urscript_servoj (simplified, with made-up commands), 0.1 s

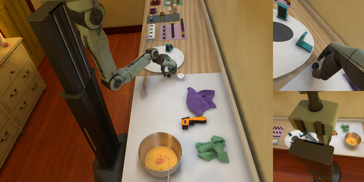R joints -60 -2 96 -18 -61 31, 354 396 19, 0 -1 -100, 84 54 0, 27, tips 20 24 149, 20 88 150, 8 53 90, -13 48 80. Torso joints 834. Base. Camera 567 -818 1074, -27 67 -70, 96 25 -14
servoj([-1.0460, -0.0416, 1.6706, -0.3201, -1.0660, 0.5473])
rq_move(196)
set_thumb([0.020, 0.024, 0.149])
set_index([0.020, 0.088, 0.150])
set_middle([0.008, 0.053, 0.090])
set_ring([-0.013, 0.048, 0.080])
set_torso([0.834])
set_base([0.000, 0.000, 0.0000])

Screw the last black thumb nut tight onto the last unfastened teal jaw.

servoj([-1.0462, -0.0409, 1.6354, -0.3269, -1.0295, 0.5619])
rq_move(211)
set_thumb([0.020, 0.026, 0.149])
set_index([0.020, 0.085, 0.150])
set_middle([0.007, 0.053, 0.090])
set_ring([-0.013, 0.048, 0.081])
set_base([0.000, 0.000, 0.0001])
